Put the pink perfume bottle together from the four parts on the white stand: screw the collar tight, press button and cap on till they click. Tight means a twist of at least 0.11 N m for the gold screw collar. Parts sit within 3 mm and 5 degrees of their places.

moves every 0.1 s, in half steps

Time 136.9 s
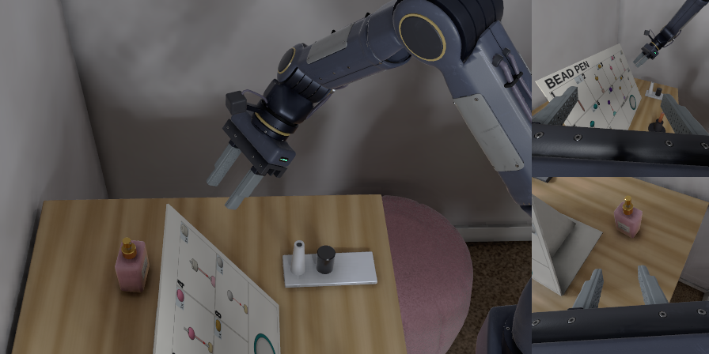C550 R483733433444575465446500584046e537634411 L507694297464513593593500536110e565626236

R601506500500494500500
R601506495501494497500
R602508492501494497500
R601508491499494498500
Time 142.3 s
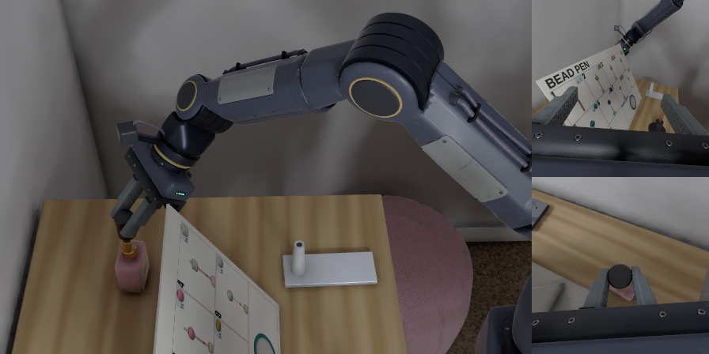C550 R443731416442575468451500587028e522643400 L507694297464513593593500536110e565625236

R491520500
R495512503
R496508505
R495506503
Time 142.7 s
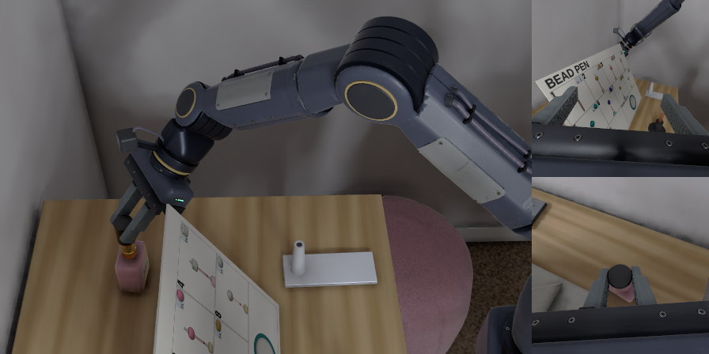C550 R443734416442575468451500587028e521645401 L507694297464513593593500536110e565625236

R495504503
hold
hold
R495516503
R495530503e519478506
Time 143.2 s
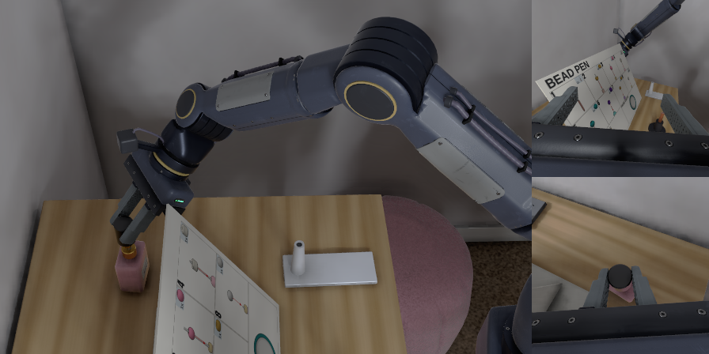C550 R443735416442575468451500587028e521646401 L507694297464513593593500536110e565625236

R493538504e517480507
R493536504e521478514
R495532503e524476517
R495526503e526472516
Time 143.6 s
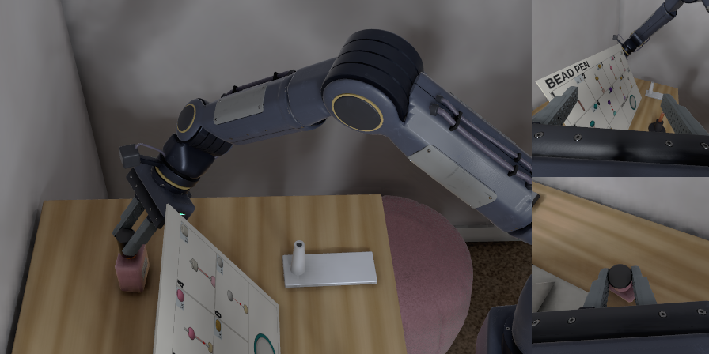C550 R442742416442575468451500587028e518650402 L507694297464513593593500536110e565626236

R496520505
R495518503
R495522503501500497500
R495528503
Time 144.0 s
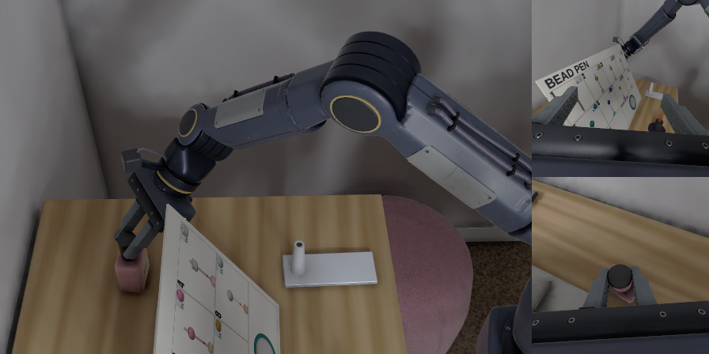C550 R443744416442575468451500587028e518651402 L507694297464513593593500536110e565625236

hold
hold
R496516505
R497508504501500497514
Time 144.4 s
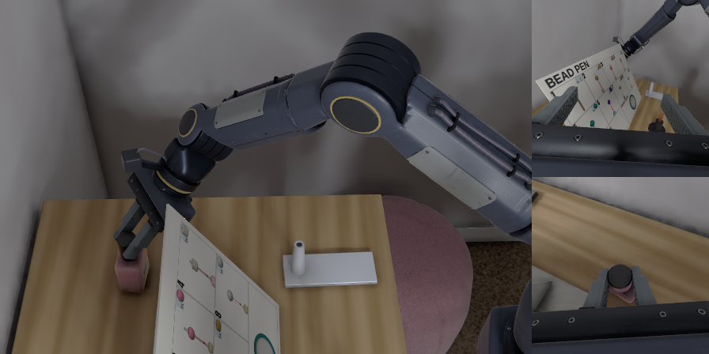C550 R442744416442574467451500587028e518652402 L507694297464513593593500536110e565626236

R497506504501500497512
hold
R495502503
R495498503
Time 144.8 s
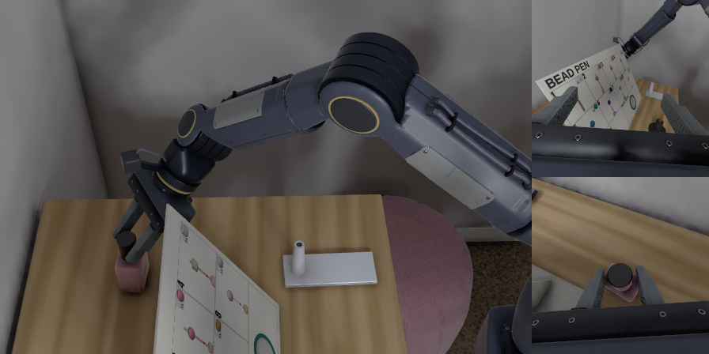C550 R443744416442575468451500587040e518651402 L507694297464513593593500536110e565626236

R498488505
R505474509
R516462514
R529454521
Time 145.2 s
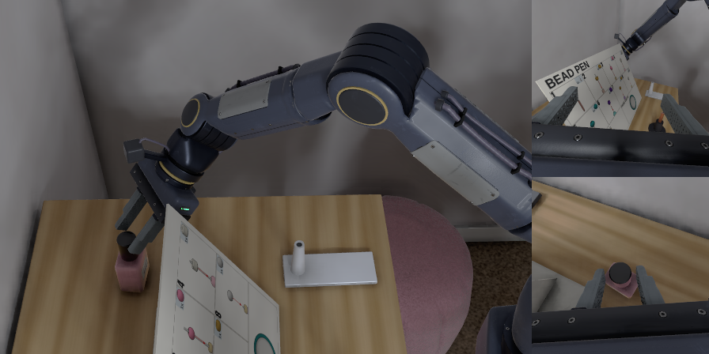C550 R444740417442575468451500587040e520647402 L507694297464513593593500536110e565625236

R544452529
R556454534
R553464533
R544472529
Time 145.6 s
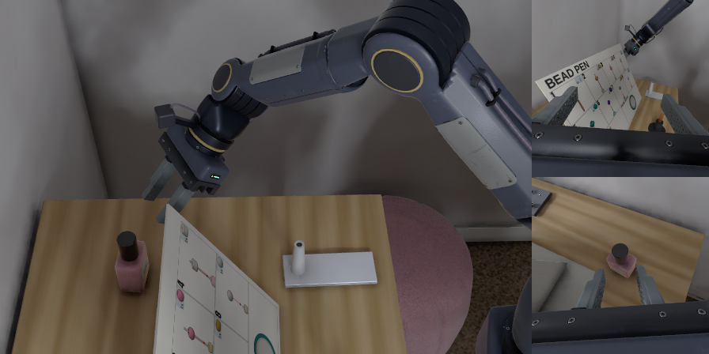C550 R457728424442575468451500587040e530637405 L507694297464513593593500536110e565626236

R532484522
R519492515
R507496510
hold
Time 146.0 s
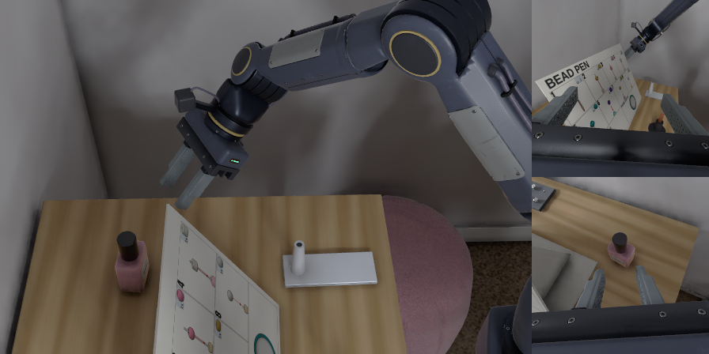C550 R462726427442575468451500587040e533634406 L507694297464513593593500536110e565626236

hold
hold
hold
hold
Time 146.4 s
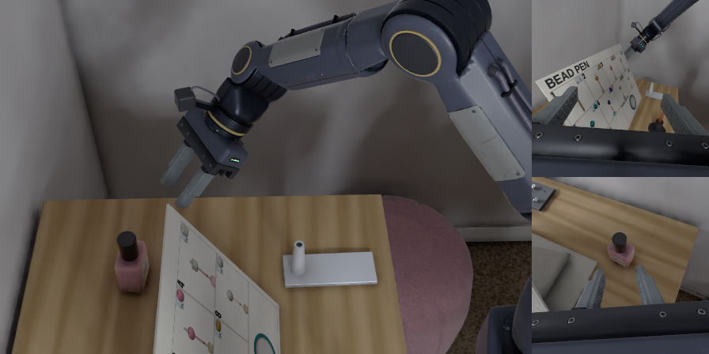C550 R462725427442575468451500587040e533634406 L507694297464513593593500536110e565626236

hold
R495502503
hold
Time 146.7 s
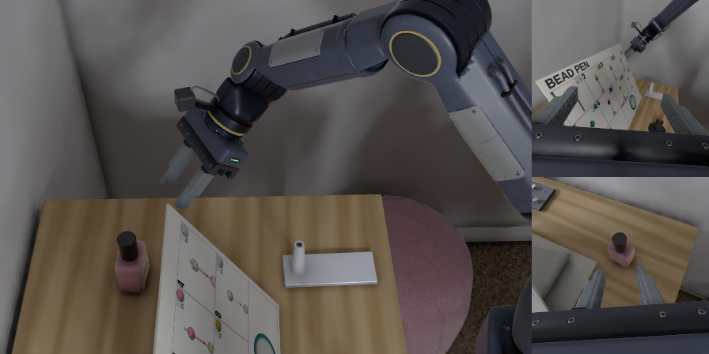C550 R462725427442575468451500587040e533634406 L507694297464513593593500536110e565626236

hold
hold
hold
hold
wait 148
done
